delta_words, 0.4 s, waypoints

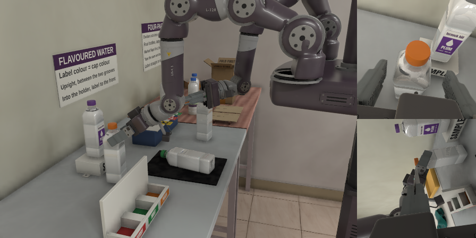R 21 301 1077, -92 17 -35, 14 98 12, 0. L -200 381 953, -80 56 21, 25 0 97, 88. Base. Camera 544, -1 32 95, 100 2 0

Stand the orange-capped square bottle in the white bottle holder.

R right 0 open 3 L left 27 down 54 away 2 tipaway 1 cw 1 tipleft 4 B500500500
